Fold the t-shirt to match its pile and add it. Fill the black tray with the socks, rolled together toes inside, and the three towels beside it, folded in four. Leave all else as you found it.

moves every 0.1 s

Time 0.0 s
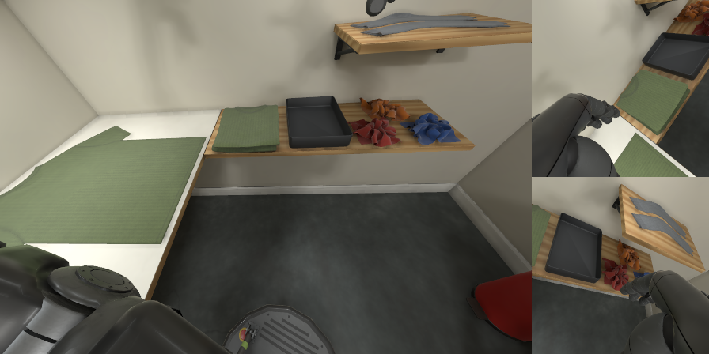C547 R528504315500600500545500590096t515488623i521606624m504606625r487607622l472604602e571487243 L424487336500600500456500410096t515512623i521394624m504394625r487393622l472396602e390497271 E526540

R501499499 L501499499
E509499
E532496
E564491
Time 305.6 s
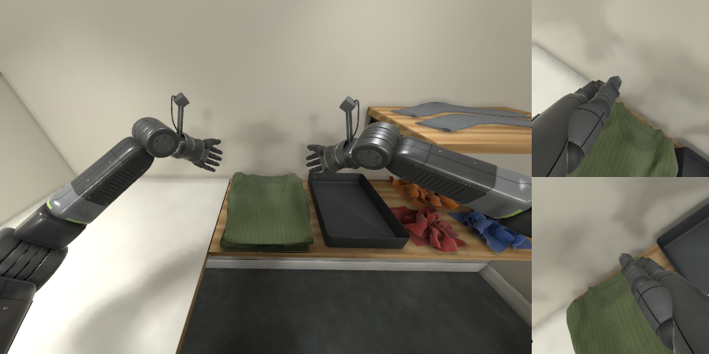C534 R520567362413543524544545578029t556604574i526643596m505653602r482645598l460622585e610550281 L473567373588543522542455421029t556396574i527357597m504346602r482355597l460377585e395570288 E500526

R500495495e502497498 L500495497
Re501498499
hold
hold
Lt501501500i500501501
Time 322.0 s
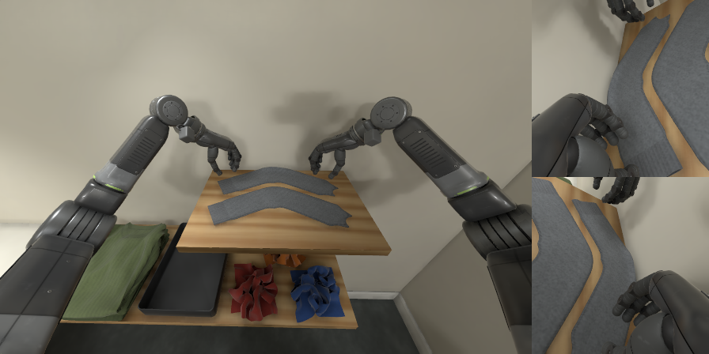C535 R544578363497600502415496552032t515523624i521570625m504570625r487571621l472573609e605566294 L468578367503600502411503455031t515476624i521430625m504430625r487429621l472427609e406571304 E500535

R505510501499495498500 L501509497499505501500
R503507501499497499500 L500506497499504501500
hold
R500500499500499500500
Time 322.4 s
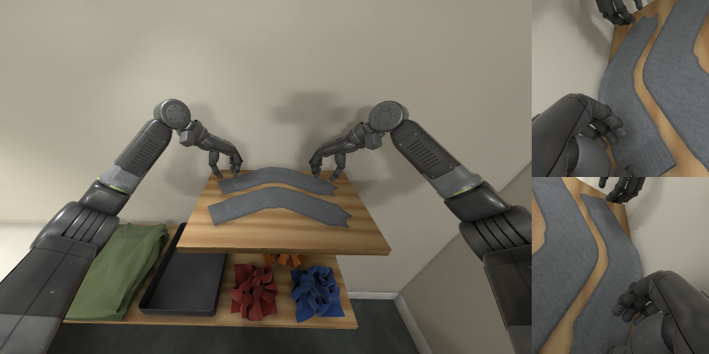C535 R545580363498600501412498548032t515523624i521570625m504570625r487571621l472573609e604567295 L468580367502600501409502459031t515476624i521430625m504430625r487429621l472427609e407572304 E500535

hold
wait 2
R500500499 L500501499
R500503498 L500503499
R501507497 L500507498
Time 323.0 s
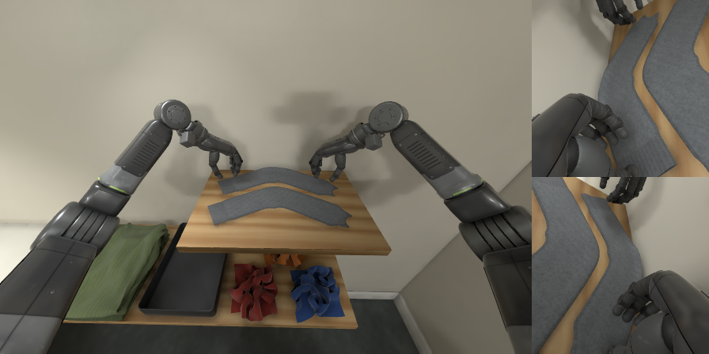C535 R545581363498600501412498548032t515523624i521570625m504570625r487571621l472573609e605567295 L468581367502600501409502459031t515476624i521430625m504430625r487429621l472427609e407573304 E500535

R501509497 L499509497
R501510497 L499510497
R501510496500500499500 L499510498
R501510496 L500510498
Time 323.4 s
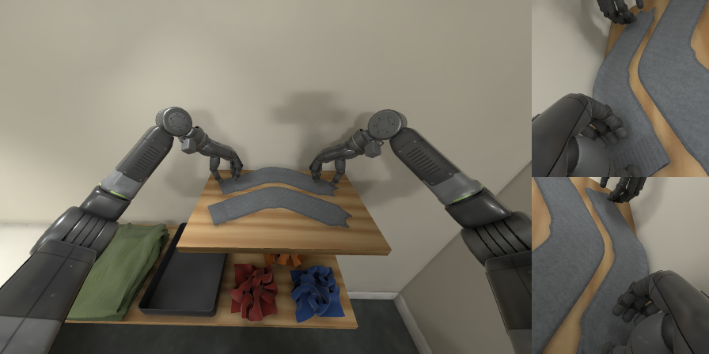C535 R546585362498600501412498548032t515523624i521570625m504570625r487571621l472573609e606569293 L468585366501600501409502459031t515476624i521430625m504430625r487429621l472427609e406575303 E500535

R502510496 L500509498
R502510496 L500509497
R501509497 L500508498
R500508497 L500508498
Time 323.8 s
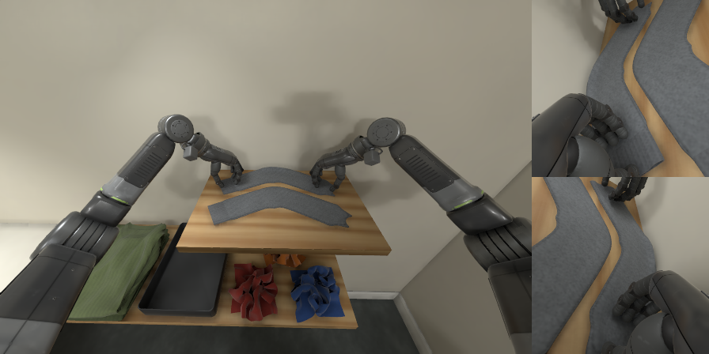C535 R547589362499600501412499548032t515523624i521570625m504570625r487571621l472573609e607572292 L468589366501600501409502459031t515476624i521430625m504430625r487429621l472427609e406578302 E500535

R500507498 L499506498
L499506499
R500505499 L500505500t501501500
R500504499 L500503500
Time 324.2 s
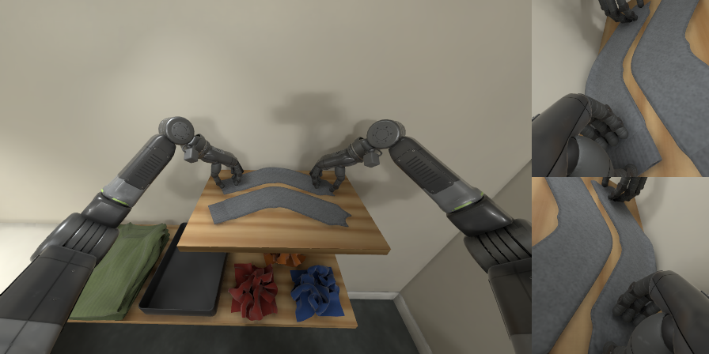C535 R547590362499600501412498548031t514524624i521570625m504570625r487571621l472573609e607572292 L468590366502600501409502459030t514475624i521430625m504430625r487429621l472427609e406578303 E500535

R500503499 Lt502502500
Lt502502501
Rt502498500 L499502499i500499501m500499500
R500502499
hold
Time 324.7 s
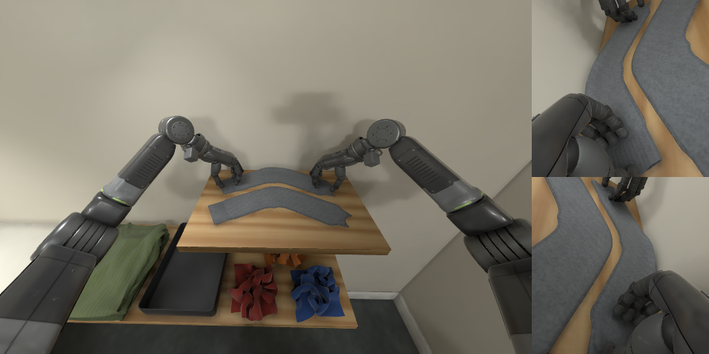C535 R547590362499600501412498548031t515524624i521570625m504570625r487571621l472573609e607572292 L468589366501600501409502459031t515476624i521430626m504430625r487429621l472427609e406578303 E500535

L500502499
Rt501499501i500501501 Lt501503501
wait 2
L499502499t502503500
R500502499m500500501
Ri500501500
Li500500499
Rt500498500
Ri500501499m500501500
Rt500503500i500496500m500496500r500498500l500497500 Lt501499500i500502500m500502500r500502500l500502500
Rt500505500i500495500m500494500r500496500l500495500 L500502499t500496500i500503500m500505500r500505500l500505500
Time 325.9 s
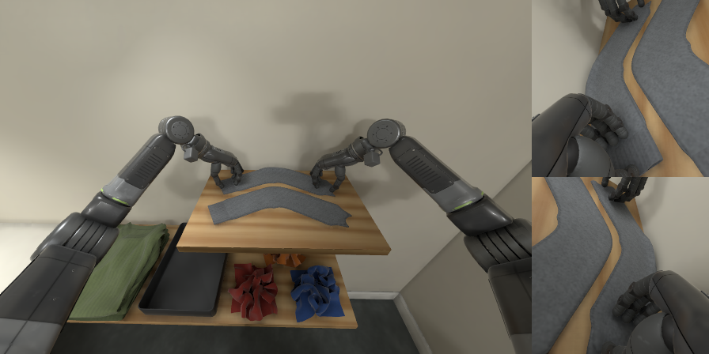C535 R547590362499600501412498548031t515523624i521570625m504570626r487571621l472573609e607572292 L468589366501600501409502459032t515476624i521430625m504430625r487430621l472427609e406578303 E500535

R499502499l500495500 L501502499
R498502500t500505500i500494500m500494500r500496500l500495500 L502502500t500496500i500504500m500505500r500505500l500505500
R497502500t500505500i500494500m500494500r500496500l500495500 L503502501t500496500m500505500r500505500l500505500
R497502501t500505500i500494500m500494500r500496500l500495500 L503502501t500496500i500503500m500505500l500506500
